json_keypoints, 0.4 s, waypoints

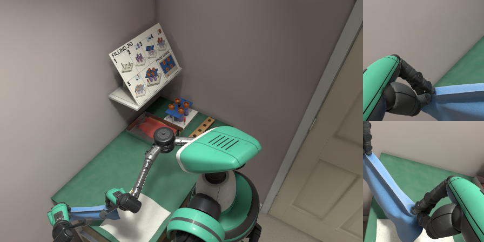R 458 155 161, 24 10 -97, 83 -54 15, 0, tips 14 44 121, 27 50 126, 6 60 122, -10 43 56, -22 42 51. L 620 252 160, 33 -34 -88, -73 50 -47, 0, tips 15 -42 123, 26 -48 125, 5 -55 122, -10 -43 56, -22 -42 51. Base. Camera -48 575 1273, 27 -66 -70, -92 -39 1
{"right": {"points": [428.5, 143.4, 277.3, 449.2, 160.8, 159.9, 465.8, 150.0, 163.0], "thumb": [14.0, 44.4, 121.1], "index": [26.9, 50.3, 125.7], "middle": [6.2, 59.8, 122.3], "ring": [-10.0, 43.1, 55.9], "little": [-21.7, 41.6, 51.0]}, "left": {"points": [580.5, 293.0, 265.7, 613.1, 257.5, 155.3, 627.7, 247.5, 164.7], "thumb": [14.8, -41.6, 123.4], "index": [25.8, -48.2, 125.1], "middle": [5.4, -54.8, 122.2], "ring": [-10.2, -43.2, 55.9], "little": [-21.9, -41.6, 50.8]}, "base": [0.0, 0.0, 0.000]}

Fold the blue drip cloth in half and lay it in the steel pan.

{"right": {"points": [427.7, 142.9, 276.9, 447.5, 160.3, 159.3, 464.2, 149.6, 162.3], "thumb": [18.4, 62.5, 111.7], "index": [18.2, 32.5, 117.4], "middle": [6.0, 55.6, 120.6], "ring": [-9.9, 42.8, 55.8], "little": [-21.4, 41.6, 51.0]}, "left": {"points": [582.0, 294.6, 266.8, 615.4, 259.4, 156.6, 630.0, 249.5, 166.0], "thumb": [18.3, -67.1, 111.0], "index": [18.4, -33.5, 117.8], "middle": [5.2, -48.6, 119.3], "ring": [-10.6, -42.8, 55.3], "little": [-21.3, -41.2, 51.2]}, "base": [0.0, -1.3, -0.005]}
